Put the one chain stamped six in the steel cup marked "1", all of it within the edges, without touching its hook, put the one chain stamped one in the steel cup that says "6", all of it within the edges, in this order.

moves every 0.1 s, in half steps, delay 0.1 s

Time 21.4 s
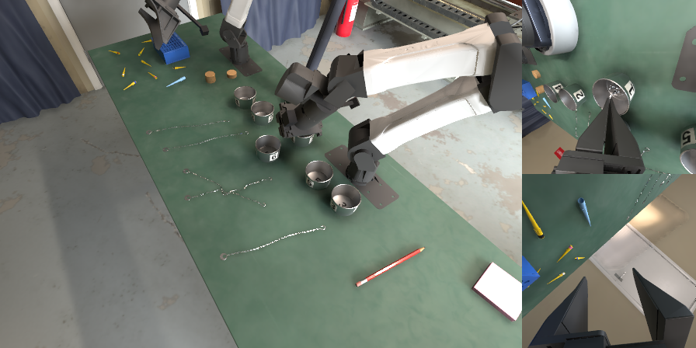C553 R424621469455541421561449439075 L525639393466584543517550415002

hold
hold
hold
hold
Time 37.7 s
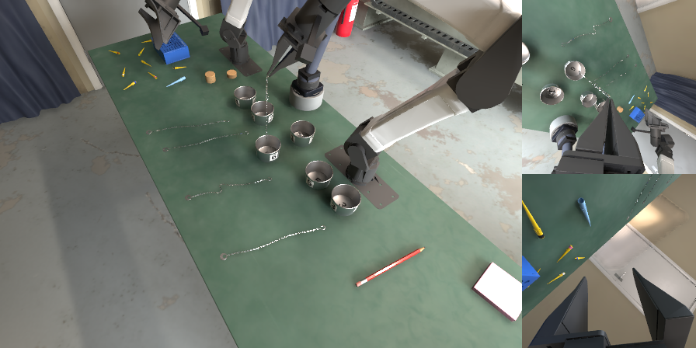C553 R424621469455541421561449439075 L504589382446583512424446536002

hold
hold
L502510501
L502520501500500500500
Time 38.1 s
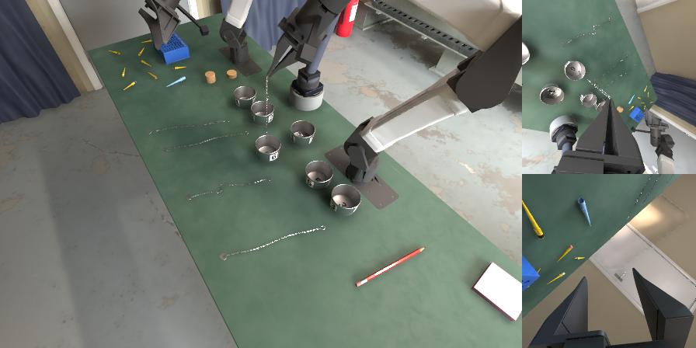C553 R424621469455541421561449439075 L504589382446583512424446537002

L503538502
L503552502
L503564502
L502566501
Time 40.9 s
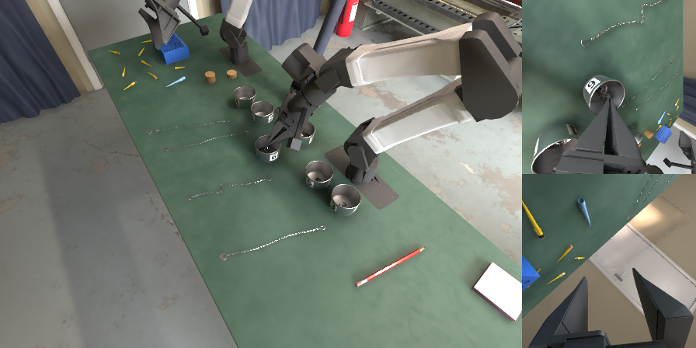C553 R424621469455541421561449439075 L504639383447584512424446536002

hold
hold
hold
hold
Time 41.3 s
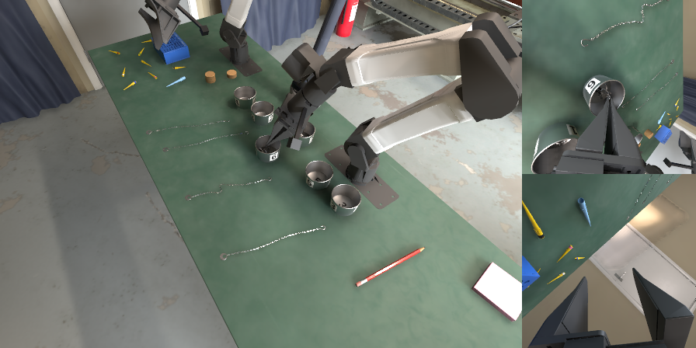C553 R424621469455541421561449439075 L504639383447584512424446536002

hold
hold
hold
hold
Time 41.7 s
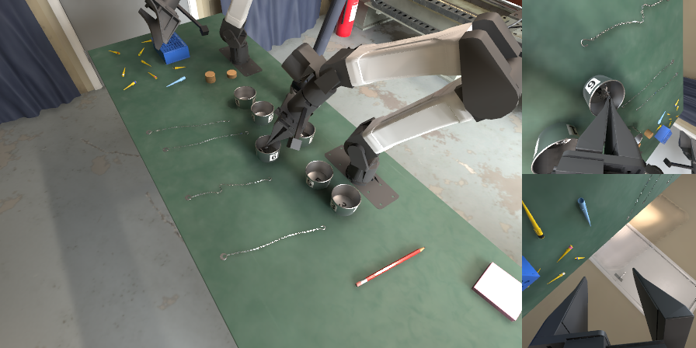C553 R424621469455541421561449439075 L504639383447584512424446536002

hold
L500502497500502500513
hold
L500502500500500500500
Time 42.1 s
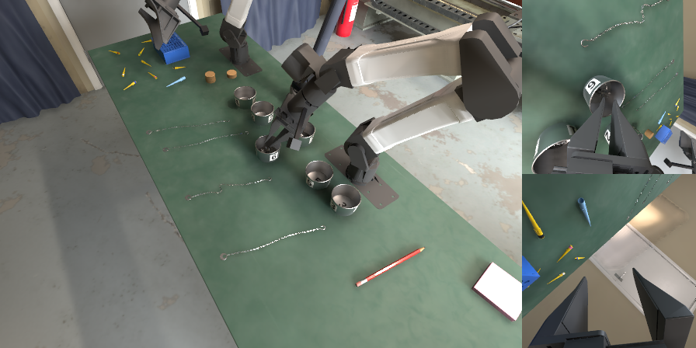C553 R424621469455541421561449439075 L504639382447584512424447536015

L500492500
L498476499500500500540
L497448500500500500540
L498428499500500500537
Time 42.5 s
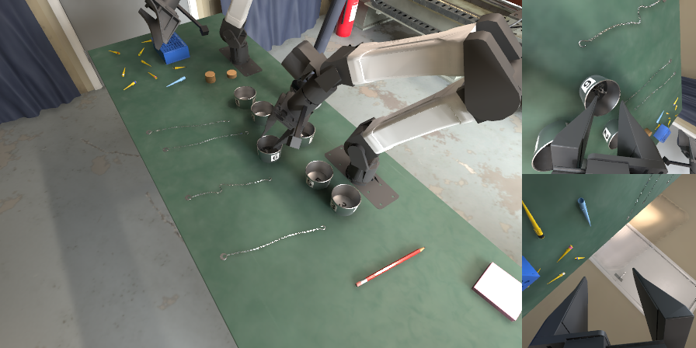C553 R424621469455541421561449439075 L504636382447584513424446536050

L501414498
L503410500500500503500
L501422498
L498440499
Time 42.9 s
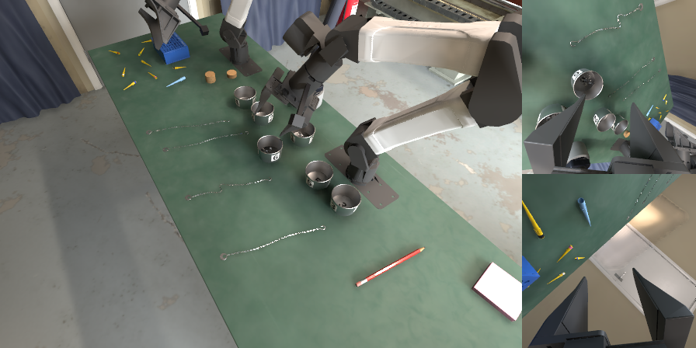C553 R424621469455541421561449439075 L504619382446583512424446536075

L500462500
hold
hold
hold
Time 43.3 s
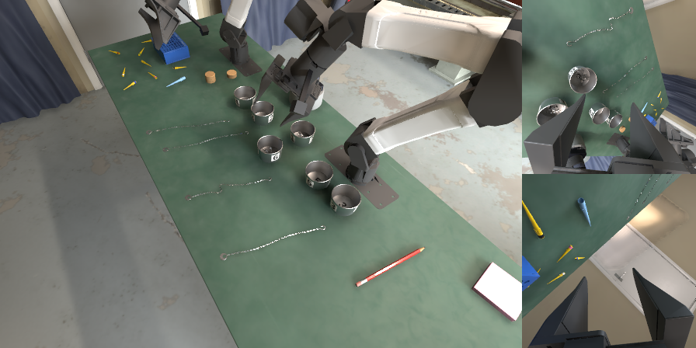C553 R424621469455541421561449439075 L504614382446583513424446536075

hold
hold
hold
hold
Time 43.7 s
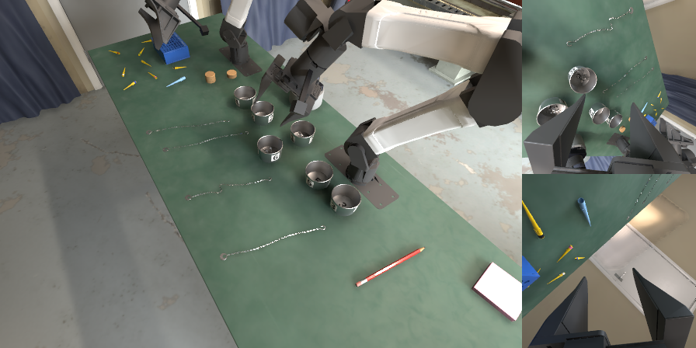C553 R424621469455541421561449439075 L504614382446583513424446536075

hold
hold
hold
hold
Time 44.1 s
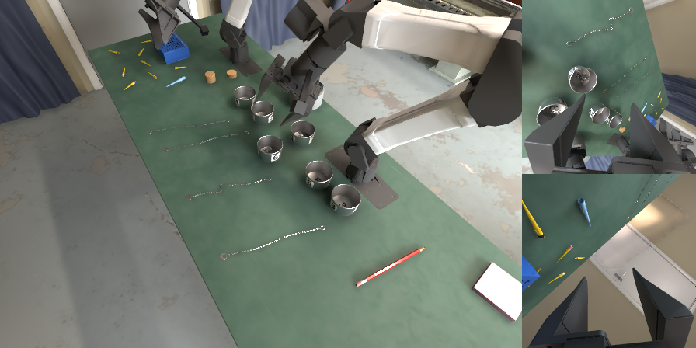C553 R424621469455541421561449439075 L504614382446583513424446536075

done
